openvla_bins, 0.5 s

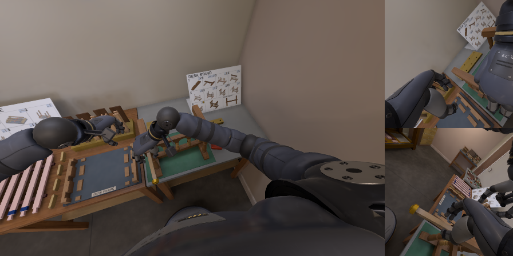R -176 119 565, -4 58 82, -94 25 -22, 29, tips 15 25 125, 24 69 125, 6 69 125, -10 41 65, -22 39 59. L -288 34 538, 0 56 83, -5 83 -56, 38, tips 15 -20 124, 24 -73 125, 7 -73 125, -10 -40 66, -21 -39 59. Base. Head -18 55. Camera 809, 0 -57 -82

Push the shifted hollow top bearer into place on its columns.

169 185 85 128 128 128 78 128 128 128 128 128 128 128 128 128 128 128 128 128 128 128 128 128 128 128 128 128 100 128 128 128 128 128 128 128 128 128 128 128 128 128 128 128 128 128 128 128 128
